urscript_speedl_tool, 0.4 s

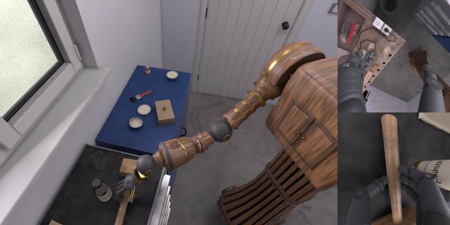R -197 938 299, -44 86 -24, -90 -42 13, 23, tips 0 -20 144, 23 19 146, 0 21 146, -23 18 146. L 332 470 -377, 0 100 0, -32 0 95, 126, tips 0 76 145, 23 -74 147, 0 -74 147, -23 -74 147. Camera 1925, -1 76 64, 100 1 0

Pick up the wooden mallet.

speedl(in_tool([0.002, 0.009, -0.020, -0.03, 0.13, 0.05]), a=5) # right
rq_move(238) # right
set_thumb([0.000, 0.000, 0.000]) # right
set_index([0.000, 0.000, 0.000]) # right
set_middle([0.000, 0.000, 0.000]) # right
set_ring([0.000, 0.000, 0.000]) # right
speedl(in_tool([0.000, 0.000, 0.000, 0.00, 0.00, 0.00]), a=5) # left
rq_move(0) # left
set_thumb([0.000, 0.000, 0.000]) # left
set_index([0.000, 0.000, 0.000]) # left
set_middle([0.000, 0.000, 0.000]) # left
set_ring([0.000, 0.000, 0.000]) # left
